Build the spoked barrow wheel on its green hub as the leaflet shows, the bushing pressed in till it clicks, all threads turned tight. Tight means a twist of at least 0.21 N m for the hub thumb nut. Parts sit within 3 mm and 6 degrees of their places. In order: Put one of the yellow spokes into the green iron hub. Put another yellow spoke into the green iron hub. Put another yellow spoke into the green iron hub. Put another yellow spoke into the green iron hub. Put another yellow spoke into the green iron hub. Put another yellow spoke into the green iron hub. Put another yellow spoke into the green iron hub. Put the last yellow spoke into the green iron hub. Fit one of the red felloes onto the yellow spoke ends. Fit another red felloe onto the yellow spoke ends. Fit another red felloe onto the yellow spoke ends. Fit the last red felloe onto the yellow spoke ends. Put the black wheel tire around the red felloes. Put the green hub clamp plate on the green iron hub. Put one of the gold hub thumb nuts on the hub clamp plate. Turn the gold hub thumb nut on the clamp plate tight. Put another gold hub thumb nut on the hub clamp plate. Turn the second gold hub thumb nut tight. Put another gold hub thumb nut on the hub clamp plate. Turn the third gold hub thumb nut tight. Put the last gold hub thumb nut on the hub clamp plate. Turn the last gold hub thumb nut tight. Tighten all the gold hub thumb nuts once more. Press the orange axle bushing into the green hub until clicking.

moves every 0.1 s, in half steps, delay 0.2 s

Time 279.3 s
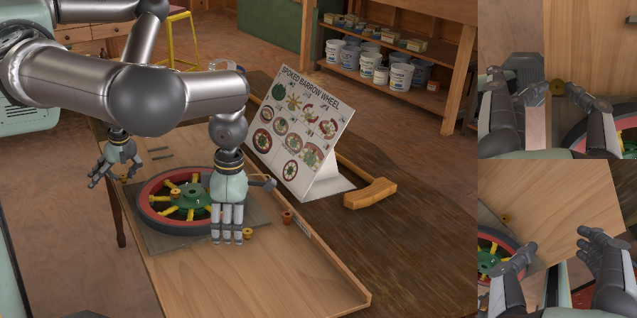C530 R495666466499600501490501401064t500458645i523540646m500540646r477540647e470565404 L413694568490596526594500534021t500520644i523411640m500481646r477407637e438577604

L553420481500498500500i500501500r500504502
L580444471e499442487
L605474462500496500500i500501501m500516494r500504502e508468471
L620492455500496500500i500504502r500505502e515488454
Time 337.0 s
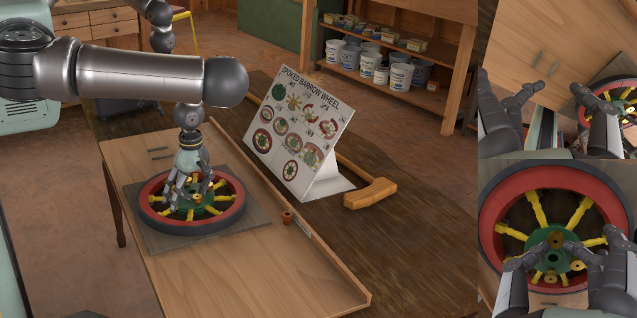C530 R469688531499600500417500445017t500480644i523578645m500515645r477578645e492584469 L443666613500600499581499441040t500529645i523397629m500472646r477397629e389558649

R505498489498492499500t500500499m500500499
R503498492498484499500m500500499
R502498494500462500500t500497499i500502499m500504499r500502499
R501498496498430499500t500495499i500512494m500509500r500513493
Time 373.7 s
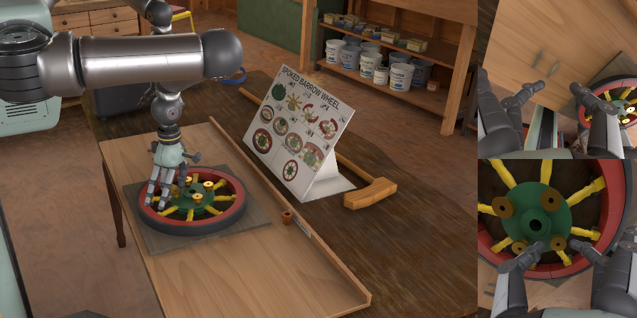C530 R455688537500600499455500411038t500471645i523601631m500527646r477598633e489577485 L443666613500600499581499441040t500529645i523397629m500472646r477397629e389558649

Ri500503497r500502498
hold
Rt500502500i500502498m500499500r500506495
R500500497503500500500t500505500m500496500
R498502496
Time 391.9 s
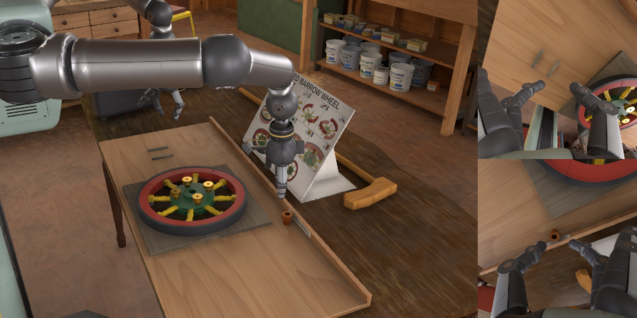C530 R528682521499600500492500600036t500473645i523599632m500526647r477602630e492575467 L444666612500600499581499441040t500529645i523397629m500472646r477397629e389558649

R498524499
R498508499501500498500i500504496
hold
hold
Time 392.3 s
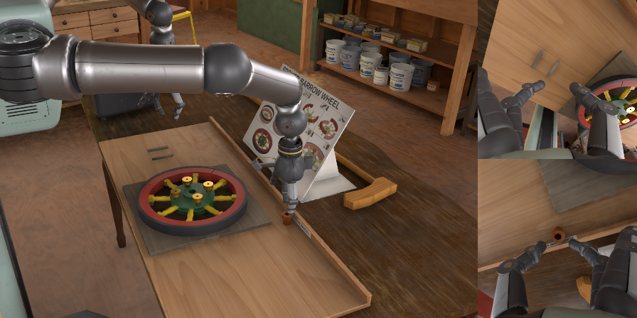C530 R531689520500600500487500599036t500473645i523599632m500526647r477602630e492579469 L444666613500600499581499441040t500529645i523397629m500472646r477397629e389558649

hold
R493510500
R487524501
R490530500
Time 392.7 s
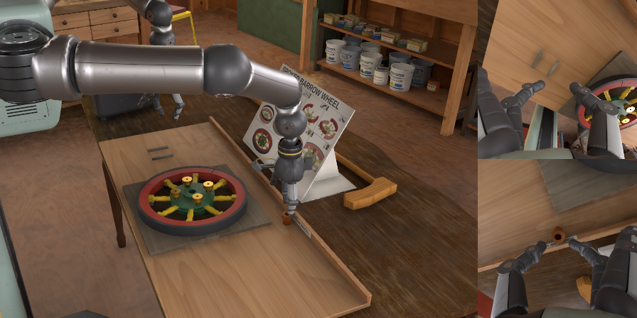C530 R531690520500600500487500599036t500473645i523599632m500526647r477602630e492579469 L444666612500600499581499441040t500529645i523397629m500472646r477397629e389558649

R497526500
R498516499
hold
hold
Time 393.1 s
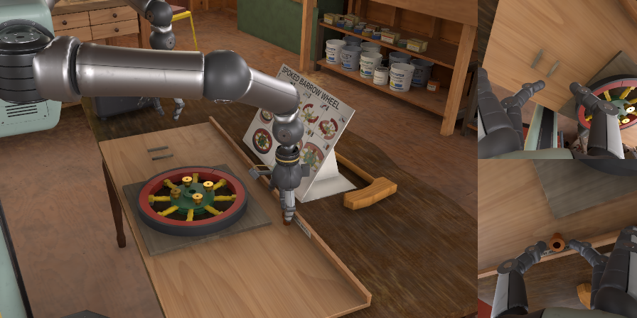C530 R529696521500600500487500599036t500473645i523599632m500526647r477602630e492583470 L444666612500600499581499441040t500529645i523397629m500472646r477397629e389558649

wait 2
Rt500501500i500503497m500498500
Rt500504500m500495500
hold
Rt500504500m500495500
Rt500504500i500504496m500495500
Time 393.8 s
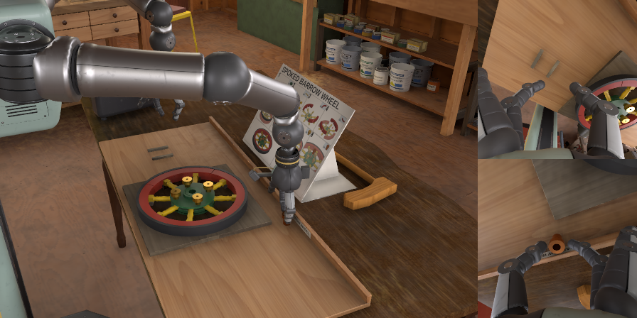C530 R529696521500600500487500599030t500475645i523598633m500523647r477602630e492583470 L444666613500600499581499441040t500529645i523397629m500472646r477397629e389558649

Rt500504500m500495500
Rt500504500m500495500
Rt500501500m500496499
Rt500506498i500502498m500489496r500497503
Rt500511496i500499501m500482493r500494505
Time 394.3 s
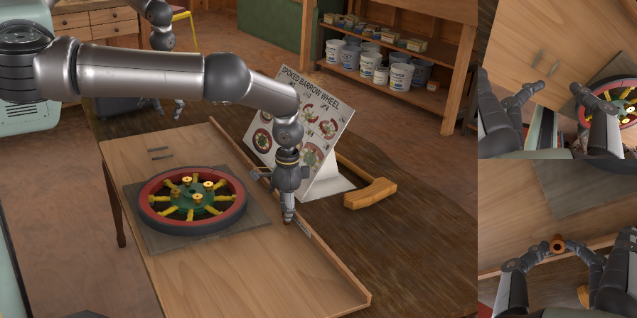C530 R529696521500600500487500599023t500478645i523598633m500519647r477602630e492583470 L444666612500600499581499441040t500529645i523397629m500472646r477397629e389558649

R497496498t500512495i500496503m500481492
R497482498t500513495i500495504m500481492r500494505
R497464498i500495504r500494505
R490436500500502500500i500494504r500493505
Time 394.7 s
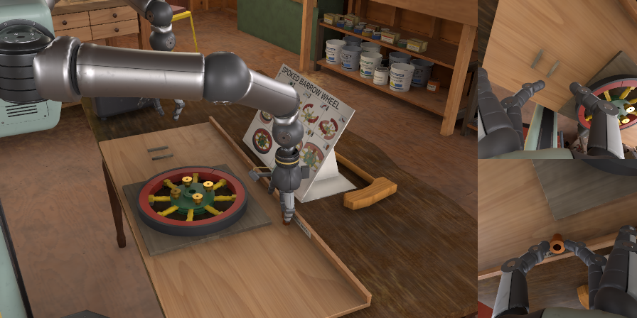C530 R529695520500600500487500599021t500479644i523594636m500517646r477597634e492582469 L444666613500600499581499441040t500529645i523397629m500472646r477397629e389558649

R479418505500504500500i500496502
R455420512500510500500e502452480
R426436521500516500500i500496502r500496503e501462481
R402462528500522500500i500493504r500495503e500486490
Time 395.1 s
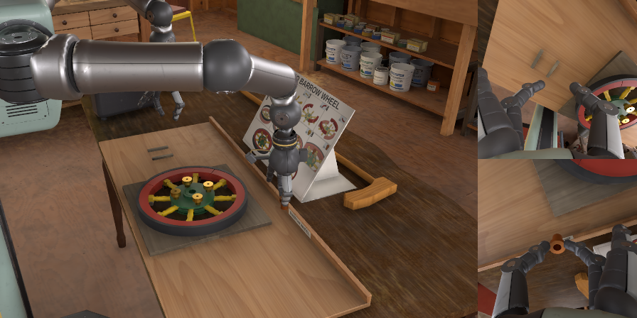C530 R525680522500600500491500600021t500479644i523588640m500517646r477590639e492573464 L444666612500600499581499441040t500529645i523397629m500472646r477397629e389558649

R386486537500526500500e501500506
R377500538502528501500i500494503r500499500
R378500541503530500500r500499500
R379502539501530498500i500497501r500498501e497508542 Le503502500
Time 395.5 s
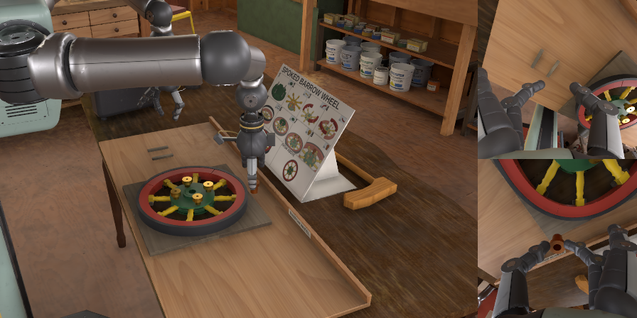C530 R501675530500600500510500600021t500479644i523582643m500517646r477585642e492571463 L444665613500600499581499441040t500529645i523397629m500472646r477397629e389558649

R380502538500528500500i500497501r500496502e497496557
R390510535502526501500e496500558
R406518529502522501500
R434524520502516501500t500512496r500497501
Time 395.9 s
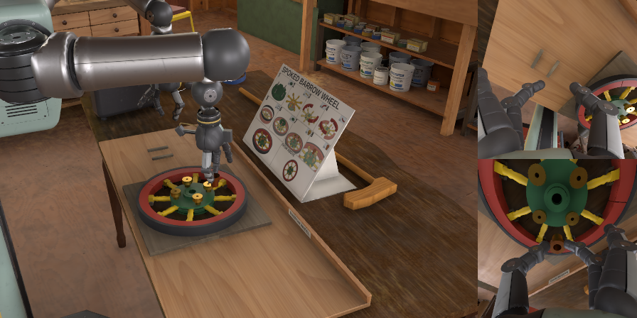C530 R475676538500600500531500595021t500479644i523578645m500517646r477582643e492572474 L443666613500600499581499441040t500529645i523397629m500472646r477397629e389558649

R463528511502510501500
R483520503
R494510498r500498501
R500504497
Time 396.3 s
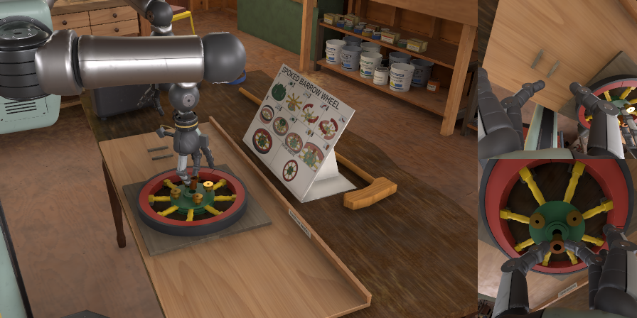C530 R465681541500600500539500592021t500479644i523578645m500517646r477579644e490578480 L444666613500600499581499441040t500529645i523397629m500472646r477397629e389557649

R500502497
R500502497
hold
hold
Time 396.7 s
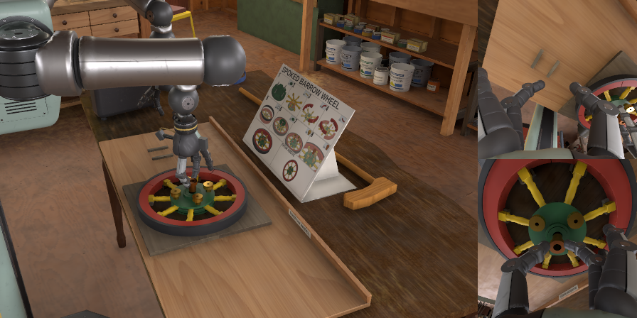C530 R465682541500600500538500592021t500479644i523578645m500517646r477578645e490578480 L443666613500600499581499441040t500529645i523397629m500472646r477397629e389557649

R498498499
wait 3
R498502499
R498506499
R498506499
hold
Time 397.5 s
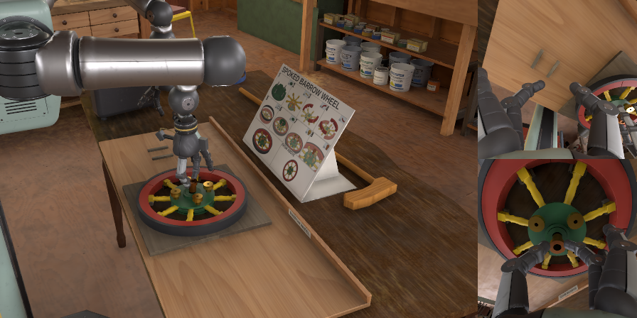C530 R465683541500600500538500592021t500479644i523578645m500517646r477578645e490579480 L443666613500600499581499441040t500529645i523397629m500472646r477397629e389557649

R498502499
hold
R498500496
R499500494
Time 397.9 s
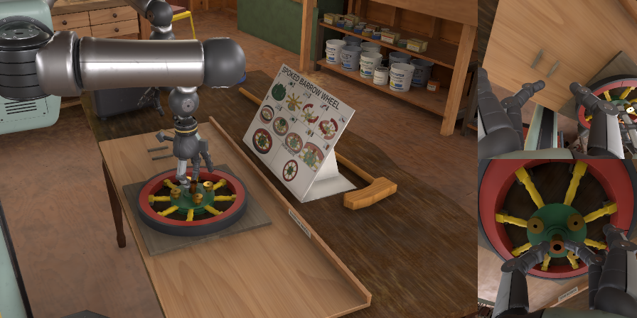C530 R465684542500600500538500592021t500479644i523578645m500517646r477578645e490579481 L443666613500600499581499441040t500529645i523397629m500472646r477397629e389557649

R501500496
R501500498
R500504500
R498508499
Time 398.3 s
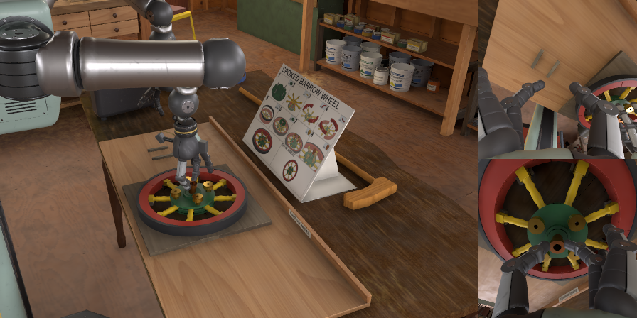C530 R465685541500600500538500592021t500479644i523578645m500517646r477578645e490580480 L444666613500600499581499441040t500529645i523397629m500472646r477397629e389557649

R497508498
R497508498
R500508497
R500508497
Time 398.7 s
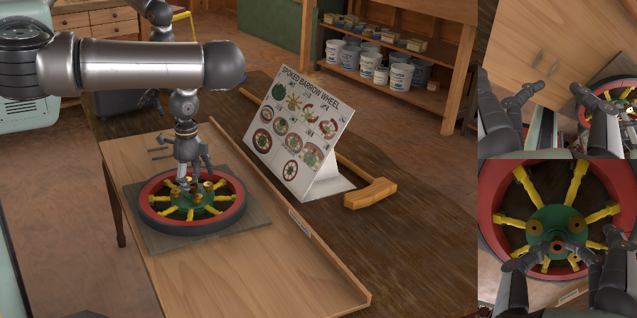C530 R465687541500600500538500592021t500479644i523578645m500517646r477578645e490581481 L444666613500600499581499441040t500529645i523397629m500472646r477397629e389557649

R498508499
R498506499
hold
hold
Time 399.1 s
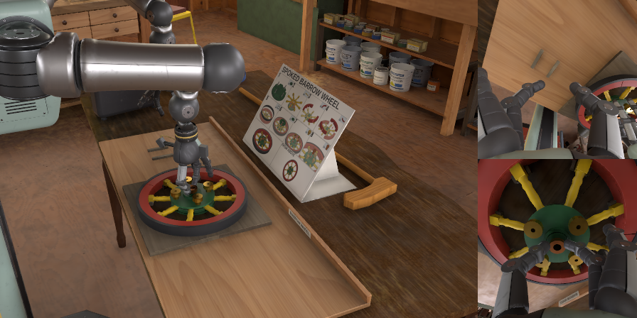C530 R465689541500600500538500592021t500479644i523578645m500517646r477578645e490583481 L443666613500600499581499441040t500529645i523397629m500472646r477397629e389557649

Rt500509497m500486495
Rt500503499m500495498
R500494497t500499500m500501500
R500490500
R503480507t500499500
R507474515t500499500m500501500
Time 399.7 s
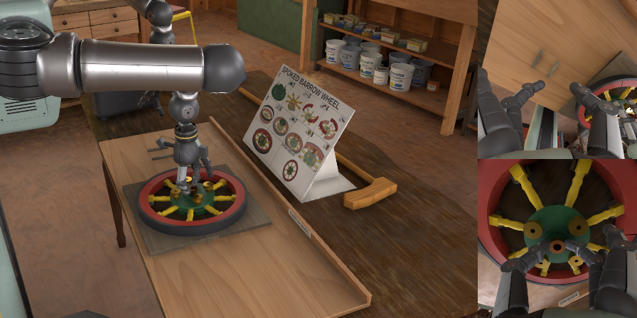C530 R465688542500600500538500592024t500478644i523578645m500519647r477578645e490582481 L444666613500600499581499441040t500529645i523397629m500472646r477397629e389557649

R511488525t500497500m500503500
R512508528t500496500i500510495m500506500r500510495
R506514519i500516491r500514492
R502512504i500516490m500504500r500517489
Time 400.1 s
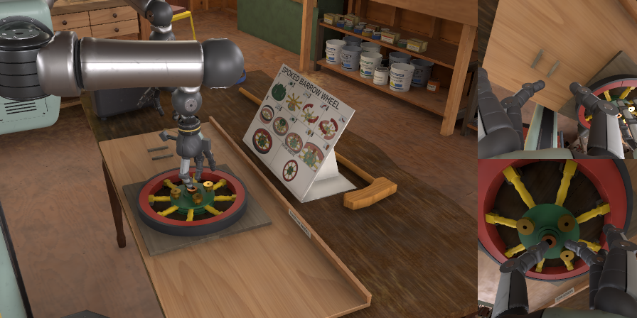C530 R468686547500600500538500592028t500475645i523579644m500521647r477579645e489581485 L443666613500600499581499441040t500529645i523397629m500472646r477397629e389557649

R500512497i500515490r500513491
R500516497t500500501i500510493r500511492
R500518497i500507494
R500520497i500503497r500506496
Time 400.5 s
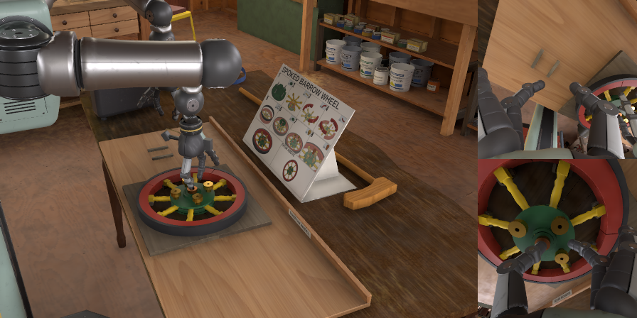C530 R468687548499600500538501592034t500473644i523599632m500525647r477597634e489582486 L443665612500600499581499441040t500529645i523397629m500472646r477397629e389557649

R500522497
R498526496i500502498
Rt500500502
Rr500502498
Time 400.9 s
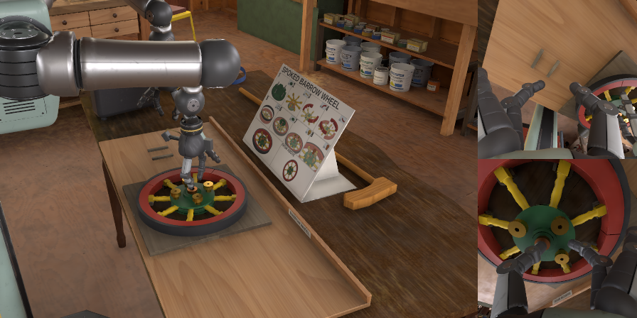C530 R468687547499600499538502592034t500473644i523602630m500525647r477602630e488582487 L443666612500600499581499441040t500529645i523397629m500472646r477397629e390557649

Rt500499503r500502498
hold
R498524499
R498518499t500498503
R498510496
R498502496t500499503e503492492
R498494496e503490492
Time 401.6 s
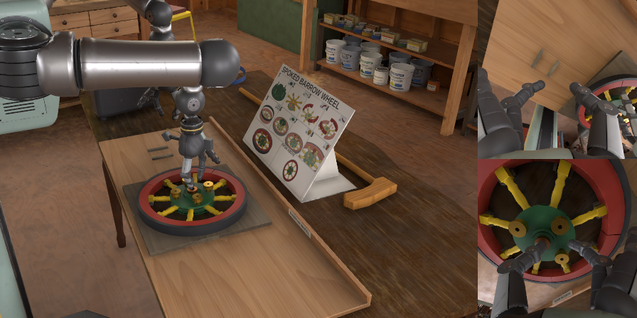C530 R468687548499600498538502592035t500473645i523602629m500525647r477601631e488582487 L443666612500600499581499441040t500529645i523397629m500472646r477397629e390558649

R498490496
R496488492
R492490484501500498500t500501498
R490496476
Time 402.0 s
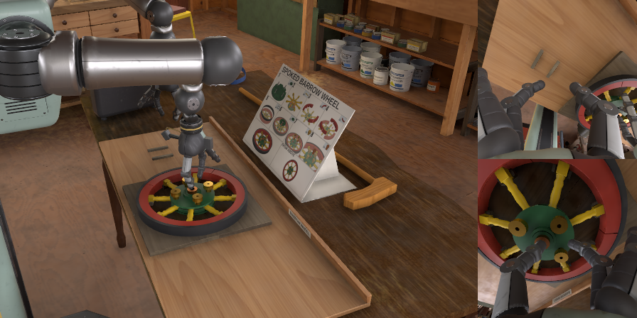C530 R468685548499600500538500592036t500472647i523602629m500525647r477601631e489580485 L444666613500600499581499441040t500529645i523397629m500472646r477397629e389557649

R489502470
R489506470
R491512481
R497516493
